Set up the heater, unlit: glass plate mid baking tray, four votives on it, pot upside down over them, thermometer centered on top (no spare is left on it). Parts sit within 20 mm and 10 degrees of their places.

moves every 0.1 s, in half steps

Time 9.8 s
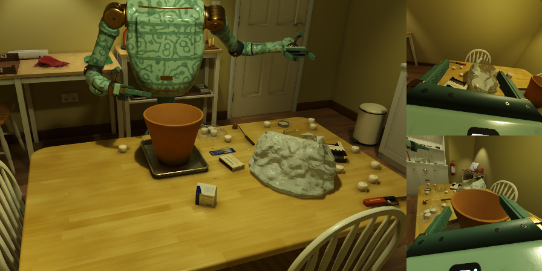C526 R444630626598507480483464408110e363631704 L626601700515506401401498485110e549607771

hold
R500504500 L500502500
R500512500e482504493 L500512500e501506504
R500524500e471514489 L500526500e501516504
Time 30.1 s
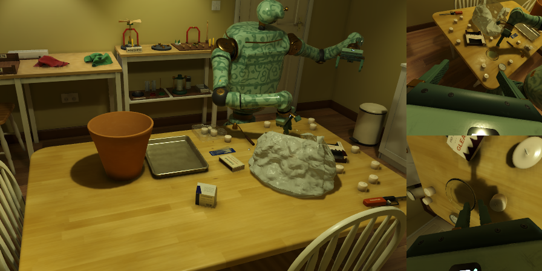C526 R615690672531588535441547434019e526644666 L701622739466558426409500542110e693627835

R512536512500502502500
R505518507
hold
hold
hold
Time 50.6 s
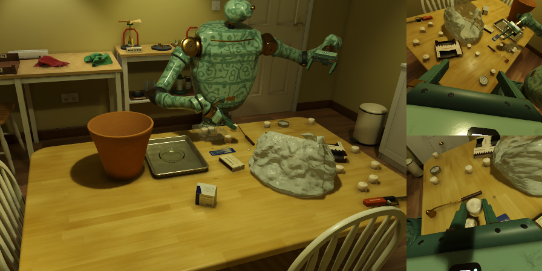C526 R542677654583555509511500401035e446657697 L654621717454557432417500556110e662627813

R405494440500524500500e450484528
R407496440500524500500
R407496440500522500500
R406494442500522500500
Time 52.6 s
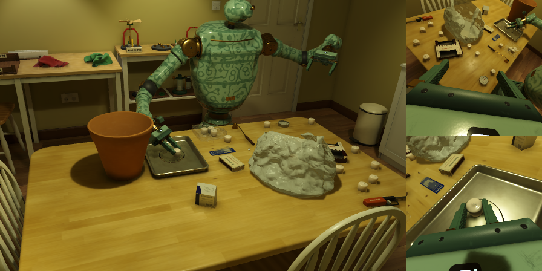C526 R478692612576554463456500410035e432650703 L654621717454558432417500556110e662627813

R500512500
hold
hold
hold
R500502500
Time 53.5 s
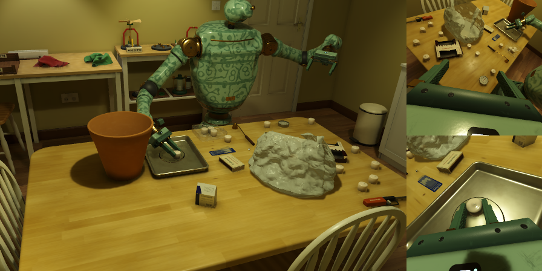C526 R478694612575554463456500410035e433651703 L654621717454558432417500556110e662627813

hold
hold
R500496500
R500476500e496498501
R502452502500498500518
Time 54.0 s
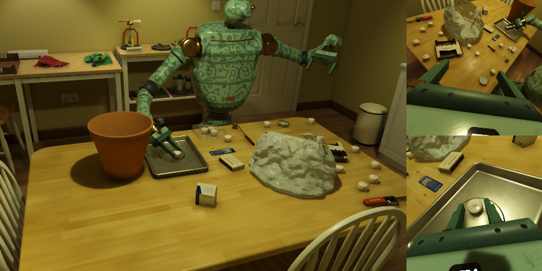C526 R478692612575554463456500410045e433651703 L654621717454558432417500556110e662627813

R522440510500496500500
R547444522500494500500
R573464533500488498500
R593484542500484498500
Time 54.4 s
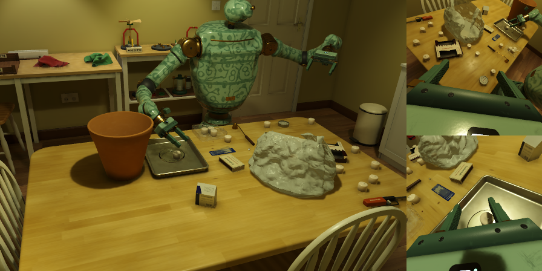C526 R487682616577554467461500408063e430648704 L654621717454558432417500556110e662627813

R604496546502484500500
R604496546500484500500e526524497
R604498546500484498500
R604498546500484498500
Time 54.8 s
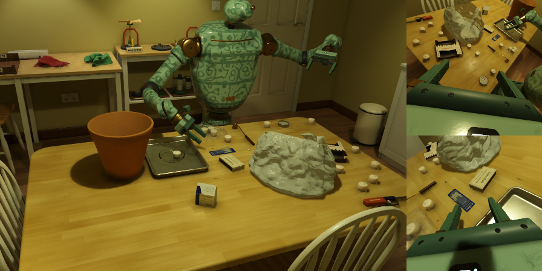C526 R510681625581554476472500404063e435653704 L654621717454558432417500556110e662627813

R602498546500484498500
R602498546500482500500
R602496546500482500500
R602496546500484500500e552522482
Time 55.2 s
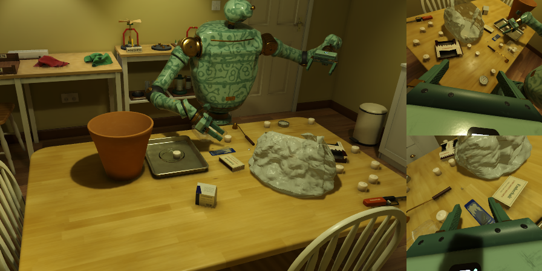C526 R532681635583554487484500401063e443657700 L654621717454558432417500556110e662627813

R602498546500484498500
R602498546500484498500
R602498546502484500500
R602496546502484500500
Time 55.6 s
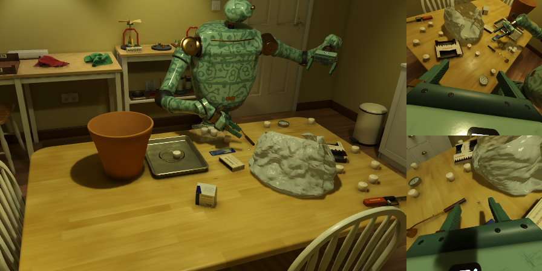C526 R554681644584554497496500400063e455661696 L654621717454558432417500556110e662627813

R602496546500484500500e572514482
R602498546500484498500
R602498546500484498500
R600496544500484500500
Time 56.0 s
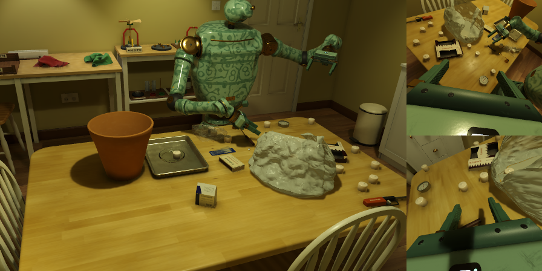C526 R576680654585553507508500400063e471663692 L654622717454558432417500556110e662627813

R600498544500484500500
R596502543500486500500
R582516536500490500500e574502504
R562530525500492500500e559506513
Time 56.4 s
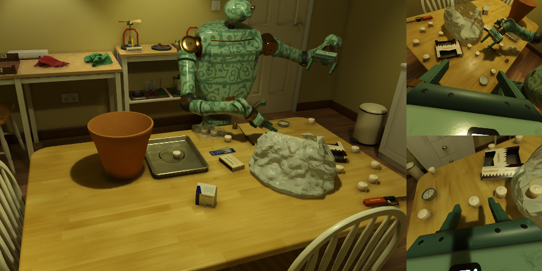C526 R596681663583553516518500402063e488662690 L654622717454558432417500556110e662627813

R539536515e539506515
R521530506
R509518502
hold
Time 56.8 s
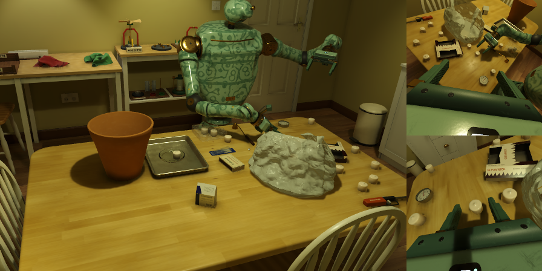C526 R602688665583553518520500402063e494663692 L654621717454558432417500556110e662627813

hold
hold
R507512503
R515526505
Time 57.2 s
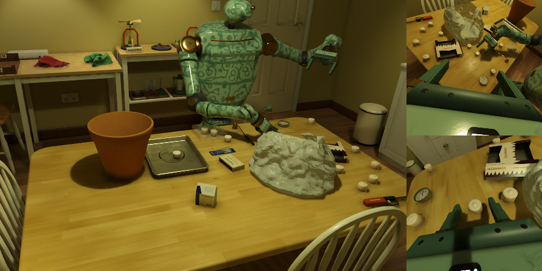C526 R603689665583553517520500402063e495663692 L654621717454558432417500556110e662627813

R516528507
R511522504
R507518503
R504512501
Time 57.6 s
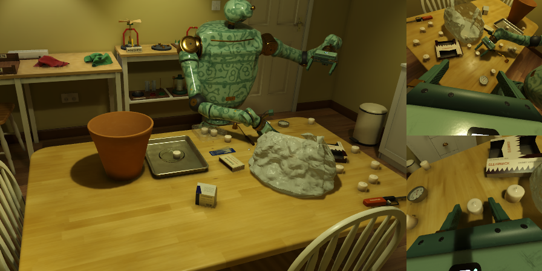C526 R606694666583553517520500402063e498663694 L654621717454558432417500556110e662627813

R502506500
hold
hold
R498498500500500500460
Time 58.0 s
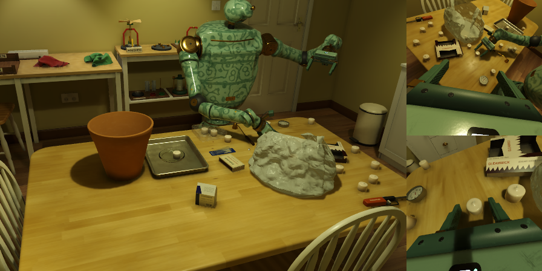C526 R606695666583553517520500402060e498663694 L654621717454558432417500556110e662627813

R498498500500500500460
R500500500500500500460
R500500500500500500490
R500496502500500500490
R500474502500500500490
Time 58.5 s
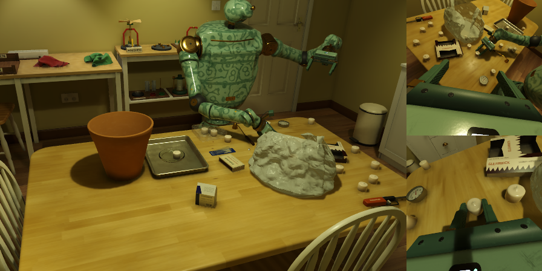C526 R606694666583553517520501402034e498663694 L654622717454558432417500556110e662627813

R494450499
R472432491500504498500
R446430484500508498500
R418450475500510500500e426504494
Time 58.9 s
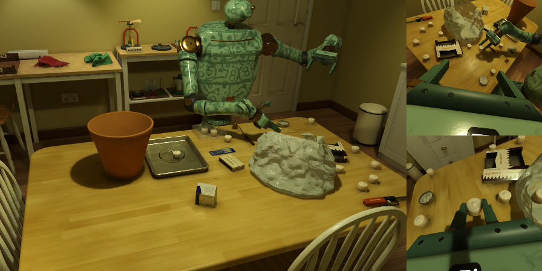C526 R600682664584553514517500401034e491662691 L654622717454557432417500556110e662627813

R398476468500514500500
R390492466500514500500
R389496464500514500500
R389496464500514500500
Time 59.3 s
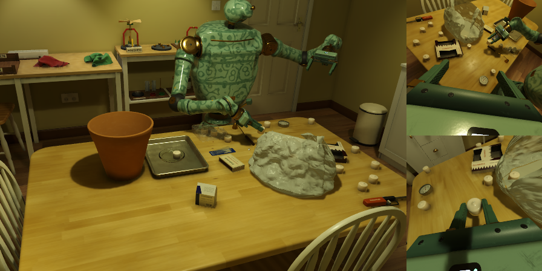C526 R578679657584553505507500400034e471663692 L654621717454557432417500556110e662627813

R389496464500516500500e415498526
R389496464500516500500
R389496464502516500500
R387496464500516500500
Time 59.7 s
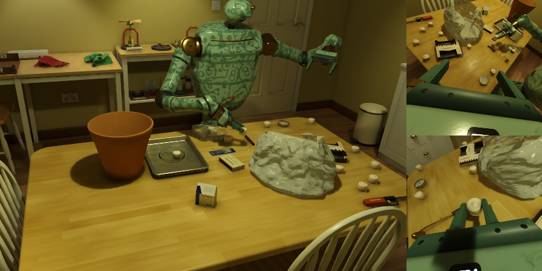C526 R555678649585553496495500400034e454661698 L654621717454557432417500556110e662627813

R389496464500514500500
R390496466500514500500
R389494464500516500500e439478534
R389494464500516500500
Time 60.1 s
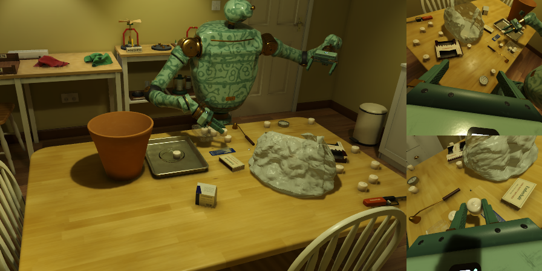C526 R528677641583553485482500402034e438656704 L654621717454557432417500556110e662627813

R389496464500516500500
R389496464500516500500
R389496464500516500500
R390496466500516500500e466478525
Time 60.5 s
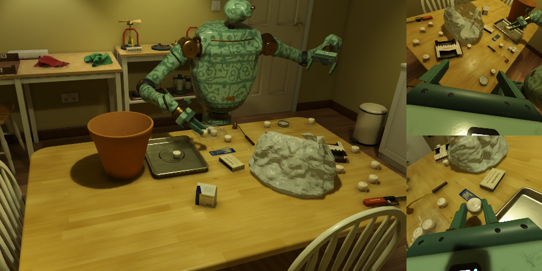C526 R504676633581553475471500404034e428650710 L654621717454557432417500556110e662627813

R389496464500516500500e472482524
R392496465500516500500e477480517
R394498465500514500500e480480512
R407510469500514500500
